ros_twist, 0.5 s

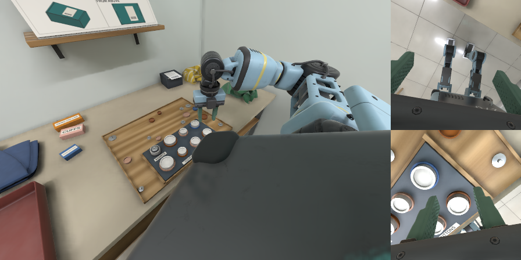R 352 -459 82, 1 1 -100, -76 -65 -1, 48. L 344 123 320, 0 0 -100, 0 -100 0, 110. Base. Head -60 45. Camera 179 -69 437, 36 -61 -71, -86 -51 0

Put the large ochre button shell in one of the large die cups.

right_twist: {linear: {x: 0.089, y: -0.132, z: -0.016}, angular: {x: 0.01, y: 0.00, z: -0.57}}
right_gripper: {position: 0.049}
left_twist: {linear: {x: 0.000, y: 0.000, z: 0.000}, angular: {x: 0.00, y: 0.00, z: 0.00}}
left_gripper: {position: 0.110}
cmd_vel: {linear: {x: 0.000, y: 0.000}, angular: {z: 0.000}}
head: {pan: 0.00, tilt: 0.00}
